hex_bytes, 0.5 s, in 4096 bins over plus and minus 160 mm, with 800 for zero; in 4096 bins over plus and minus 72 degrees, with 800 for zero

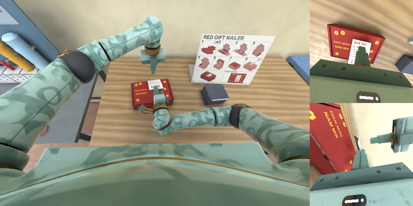R 5 455 326, -15 20 97, -3 -98 20, 0. L -10 423 425, 0 100 0, 99 0 15, 0. Base. Camera 609, 0 88 47, 100 0 0

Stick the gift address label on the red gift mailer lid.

8006DF841800800800FFF7F880982D800800800FFF800800800
